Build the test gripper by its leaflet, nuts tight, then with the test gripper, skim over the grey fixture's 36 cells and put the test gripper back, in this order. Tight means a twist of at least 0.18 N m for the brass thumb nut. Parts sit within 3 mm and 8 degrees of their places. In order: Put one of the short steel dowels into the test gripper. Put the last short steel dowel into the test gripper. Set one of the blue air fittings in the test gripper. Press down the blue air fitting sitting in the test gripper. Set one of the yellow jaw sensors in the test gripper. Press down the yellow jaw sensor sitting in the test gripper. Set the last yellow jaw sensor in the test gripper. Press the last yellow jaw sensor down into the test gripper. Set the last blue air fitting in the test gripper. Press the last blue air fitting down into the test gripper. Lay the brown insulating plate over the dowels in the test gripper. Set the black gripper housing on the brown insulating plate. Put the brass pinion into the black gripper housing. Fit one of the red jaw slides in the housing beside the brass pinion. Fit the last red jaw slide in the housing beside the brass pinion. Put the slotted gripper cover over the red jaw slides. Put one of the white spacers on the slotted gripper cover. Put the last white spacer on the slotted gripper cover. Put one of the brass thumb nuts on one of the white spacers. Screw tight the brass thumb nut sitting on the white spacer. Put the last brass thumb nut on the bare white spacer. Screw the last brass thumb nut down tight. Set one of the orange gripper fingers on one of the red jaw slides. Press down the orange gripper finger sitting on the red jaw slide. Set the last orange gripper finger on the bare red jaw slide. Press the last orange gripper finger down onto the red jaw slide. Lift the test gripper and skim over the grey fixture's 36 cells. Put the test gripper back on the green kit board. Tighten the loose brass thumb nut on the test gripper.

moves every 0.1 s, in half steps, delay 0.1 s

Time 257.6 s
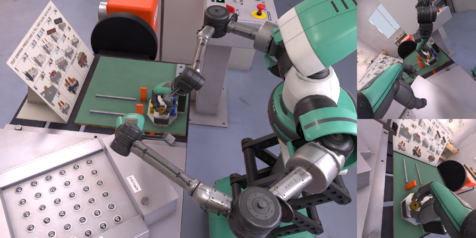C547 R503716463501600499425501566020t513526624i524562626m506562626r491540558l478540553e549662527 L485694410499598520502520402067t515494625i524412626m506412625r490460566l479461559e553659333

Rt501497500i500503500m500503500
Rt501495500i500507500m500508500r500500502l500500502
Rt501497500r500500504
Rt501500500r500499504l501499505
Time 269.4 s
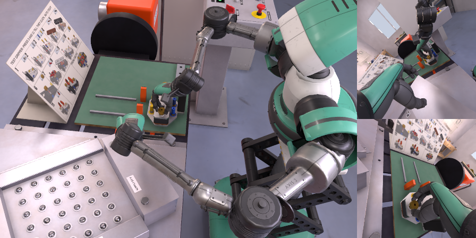C547 R503716463501600499425501566014t512530624i525561625m506559625r490542556l479540551e549662528 L485694410499598520502520402067t515494625i524412626m506412625r490460566l479461559e553659333

R497498500500488500500t499499500i500501500m500501500r501499501
R499498499500492500500t500499500i500502500m500502500
R500498500500490500500t500499500i500502500m500502500
R500500500500476500500t500499500i500503500m500503500
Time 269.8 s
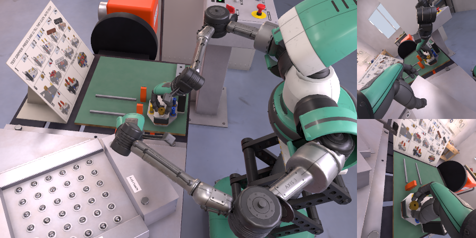C547 R503716463501600499421501561019t511527625i525563625m506561625r491541558l478540552e550661529 L485694410499598520502520402067t515494625i524412626m506412625r490460566l479461559e553659333

R500500500500454500500t502495500i500507500m500508500r500499502l500500502
R500500500499430501500t503494499i499506500r500498503l501498503e539488554
R501500501499416501500t504497500r499500506l501499505
R501498501499410501500m500502500r499500504
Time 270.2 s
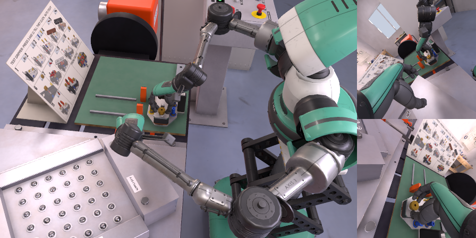C547 R502716463501600499403501525031t513523624i524569625m506569625r491539560l479539555e557660539 L485694410499598520502520402067t515494625i524412626m506412625r490460566l479461559e553659333

R501498501499416501500t502506500i499495500m500495500r499501505l500500504
R501500499499432501500t501507500i500495500m500495500
R501500499499454501500t500506500i500495500m500495500e524494518
R500498500499478501500t500504500i500495500m500495500
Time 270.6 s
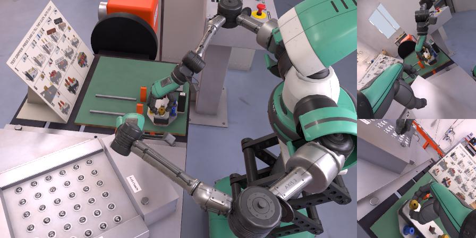C547 R502716463501600500404501471023t515527624i524565625m506565625r490540566l479539559e565660547 L485694410499598520502520402067t515494625i524412626m506412625r490460566l479461559e553659333

Rt500499500i500494500m500495500
Ri500499500m500495500
R500500500500508500500m500498500
R501502501501526499500t500512497i499494498m500497498r500500499l500500499
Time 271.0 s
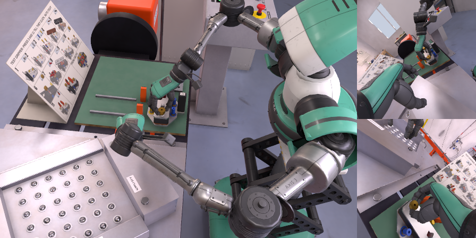C547 R502716463500600499406500466020t515527625i524563626m506560626r490540566l479539559e565659547 L485694410499598520502520402067t515494625i524412626m506412625r490460566l479461559e553659333

R503500500500550497500t501522494i498488496m500492496r500500497l500500498
R501500499499574499500t502522494i498488496m500492496l501500497
R500498500500590500500t504521494i498487496m499490496r500500497l501501497e445500445
R500498500501596499500t507523492i497487496m499488495r500500497
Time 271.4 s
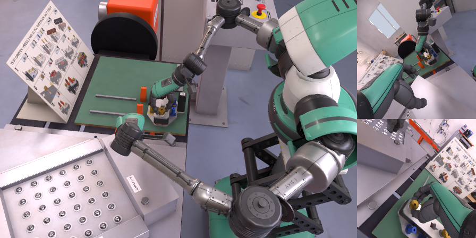C547 R503716463501600498400501507016t511530624i524561625m507560625r490540563l479539557e558660540 L485694410499598520502520402067t515494625i524412626m506412625r490460566l479461559e553659333

R500498500503590500500t508526490i497486495m499487493l501501498
R500498500503572500500t510527490r500500497l500500498e458504440
R500498500501550499500l500500498
R500498500500526500500t513527490m499487494r500501497l500500498
